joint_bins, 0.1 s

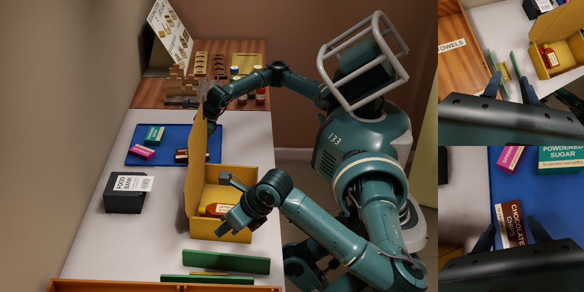R joints 88 54 -86 104 -109 72 43, 551 -234 54, 46 8 -89, 16 -99 -1, 67. L joints 4 92 27 114 -70 82 -7, 407 360 224, 47 -34 -82, -58 -81 0, 41. Torso joints 277. Base. Camera 380 1213 1005, 4 -84 -55, -100 -5 -1

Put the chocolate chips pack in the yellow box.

126 128 127 128 126 125 129 156 128 128 128 128 128 128 128 94 128 128 128 128
